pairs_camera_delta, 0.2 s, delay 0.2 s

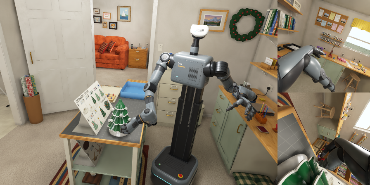R -117 257 1237, -78 20 59, -41 55 -73, 4, tips 17 31 124, 24 58 126, 6 45 65, -13 42 57. L 578 114 1037, -77 58 -27, -44 -18 88, 96, tips 17 13 122, 29 -106 123, 6 -107 125, -18 -107 121. Base. Camera 836, 5 -91 -41

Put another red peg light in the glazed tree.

R: position x=+1 y=-6 z=-8 grip=+18 thumb thumb_x=+0 thumb_y=-12 thumb_z=-1 index index_x=+1 index_y=+14 index_z=-1 middle middle_x=+0 middle_y=+0 middle_z=+6 ring ring_x=+0 ring_y=-2 ring_z=+6 | L: position x=+0 y=+0 z=+0 | base forward=+0 left=+0 turn_left=+0.0
